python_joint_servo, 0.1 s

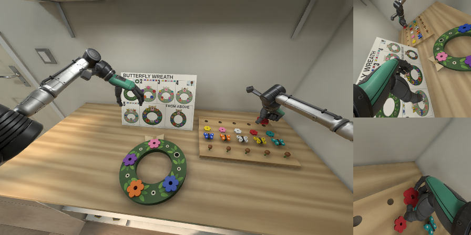R joints 81 48 -76 68 43 -80 83, 643 -426 65, 1 1 -100, 50 -87 0, 28, tips 16 18 107, 16 77 107, 6 44 64, -10 41 57, -21 40 52. L joints 88 37 -60 50 103 -91 -69, 620 251 178, 0 0 -100, -14 99 0, 78, tips 15 0 124, 21 -93 125, 4 -93 125, -12 -93 122, -27 -91 108. Torso joints 238. Base. Head 3 32. Camera 147 4 481, 78 4 -63, 5 -100 -1
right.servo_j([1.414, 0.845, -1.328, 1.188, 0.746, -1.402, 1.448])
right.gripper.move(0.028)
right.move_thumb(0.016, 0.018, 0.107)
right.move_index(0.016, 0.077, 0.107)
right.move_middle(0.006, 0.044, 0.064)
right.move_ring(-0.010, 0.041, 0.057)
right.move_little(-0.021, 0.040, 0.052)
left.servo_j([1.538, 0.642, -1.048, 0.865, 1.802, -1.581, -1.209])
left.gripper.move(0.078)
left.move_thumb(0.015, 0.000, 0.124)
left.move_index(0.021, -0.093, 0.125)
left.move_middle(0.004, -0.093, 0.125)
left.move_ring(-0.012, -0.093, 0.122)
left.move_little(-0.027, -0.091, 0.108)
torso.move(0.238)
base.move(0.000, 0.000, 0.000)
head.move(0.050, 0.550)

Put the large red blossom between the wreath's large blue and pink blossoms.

right.servo_j([1.392, 0.910, -1.333, 1.424, 0.744, -1.439, 1.478])
right.gripper.move(0.013)
right.move_thumb(0.016, 0.023, 0.105)
right.move_index(0.017, 0.071, 0.106)
right.move_ring(-0.010, 0.042, 0.056)
right.move_little(-0.021, 0.040, 0.051)
left.servo_j([1.536, 0.642, -1.048, 0.865, 1.802, -1.580, -1.210])
left.move_little(-0.027, -0.095, 0.107)
